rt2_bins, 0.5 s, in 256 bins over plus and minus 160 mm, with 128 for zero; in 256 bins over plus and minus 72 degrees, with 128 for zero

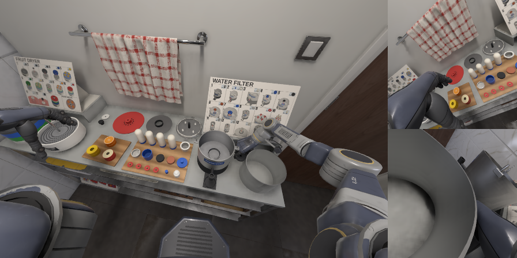R 502 -227 815, 2 2 -100, -38 93 1, 35, tips 15 11 124, 15 79 125, 6 43 70, -10 40 62, -21 39 56. L 309 433 1180, 0 0 -100, -100 0 0, 96, tips 15 12 123, 21 -106 124, 4 -106 125, -13 -107 122, -28 -104 102. Base. Head 5 50. Camera 110 8 1500, 64 6 -77, 9 -100 0

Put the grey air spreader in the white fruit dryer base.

0 128 128 145 128 128 128 201 128 128 128 128 128 128 128 128 128 128 128 127 128 128 128 128 128 128 128 128 128 0 128 128 128 128 128 128 128 128 128 128 128 128 128 128 128 128 128 128 128 128
